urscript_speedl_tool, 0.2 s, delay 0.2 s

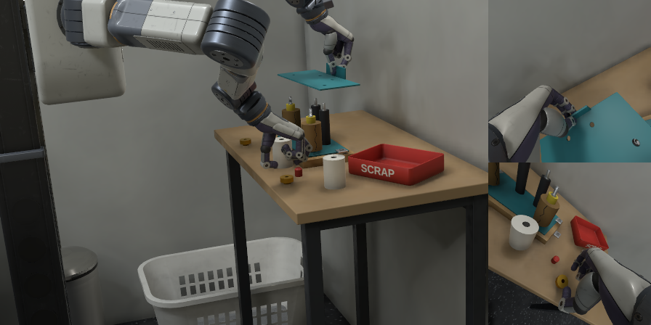R 53 506 1668, 0 100 0, 97 0 25, 22, tips 17 21 106, 17 72 107, 6 44 74, -10 40 66, -22 39 60. L 203 357 1992, -12 99 -6, -90 -13 -41, 0, tips 15 -39 123, 24 -52 125, 6 -51 124, -10 -42 56, -22 -42 51. Base. Camera 540, -2 28 96, 100 8 0

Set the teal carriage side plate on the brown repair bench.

speedl(in_tool([0.000, 0.000, 0.000, 0.00, 0.00, 0.00]), a=5) # right
rq_move(196) # right
set_thumb([0.000, 0.000, 0.000]) # right
set_index([0.000, 0.000, 0.000]) # right
set_middle([0.000, 0.000, 0.000]) # right
set_ring([0.000, 0.000, 0.000]) # right
set_little([0.000, 0.000, 0.000]) # right
speedl(in_tool([-0.112, -0.156, 0.131, -0.01, 0.08, -0.46]), a=5) # left
rq_move(255) # left
set_thumb([0.000, 0.000, 0.000]) # left
set_index([0.000, 0.000, 0.000]) # left
set_middle([0.000, 0.000, 0.000]) # left
set_ring([0.000, 0.000, 0.000]) # left
set_little([0.000, 0.000, 0.000]) # left
set_base([0.000, 0.000, 0.00])
